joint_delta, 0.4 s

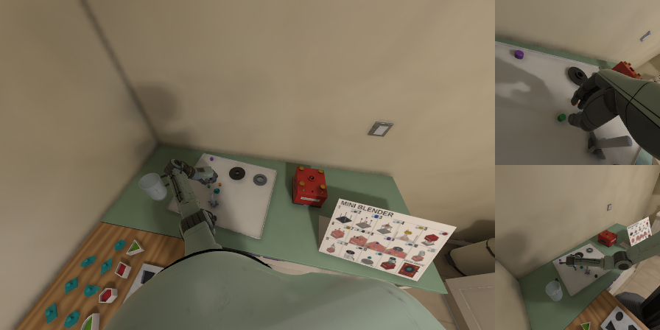R joints -3 37 54 -40 -92 92, 716 -105 74, 0 -6 -100, 1 -100 6, 22, tips 20 36 149, 31 77 150, 8 76 150, -14 48 79. Torso joints 767. Base. Head -29 49. Camera 99 -37 893, 57 -31 -76, -48 -88 0

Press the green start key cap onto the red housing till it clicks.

R493513452505531519501t500500500i500500500m500500500r500500500 B500500500
